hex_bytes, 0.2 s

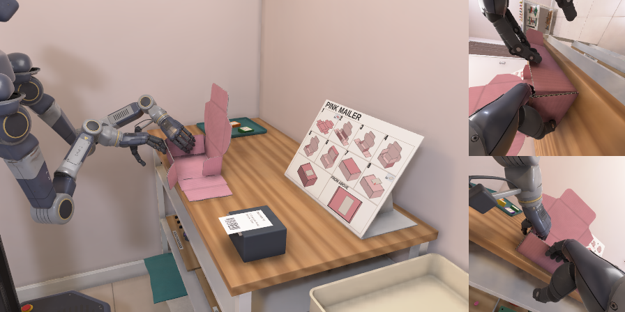R -305 525 1286, 47 87 15, 82 -50 27, 73, tips 15 3 124, 21 91 126, 4 92 125, -13 91 122, -27 93 108. L -191 535 1395, 64 75 20, -33 3 94, 27, tips 15 -27 124, 21 -70 126, 4 -68 125, -13 -67 122, -28 -69 109. Base. Camera 1419, 0 38 93, 100 0 0

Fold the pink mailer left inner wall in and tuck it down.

8008008008008008003C98008008008008008008007F17FE800800800800800800800800800800800800F157F882180980280D7F77FE80D7F780B8198037FF81A800800800800
